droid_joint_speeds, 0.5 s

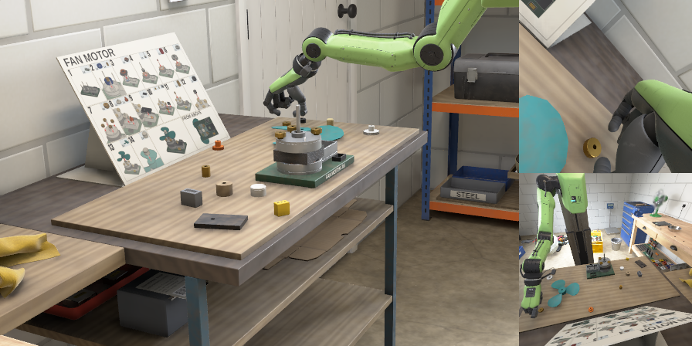R joints 25 17 69 -60 4, 616 -354 38, -4 -22 -98, 98 -19 0, 21, tips 16 22 106, 17 72 108, 7 43 74, -10 40 66. Torso joints 790. Base. Camera 63 1565 491, 30 -91 -29, -95 -30 -4

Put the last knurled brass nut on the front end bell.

[0.01, -0.02, -0.17, 0.15, -0.03, 0.79, 0.000, 0.000, 0.000, 0.000, 0.000, 0.000, 0.000, 0.000, 0.000, 0.000, 0.000, 0.000, 0.000, 0.000, 0.000, 0.000]
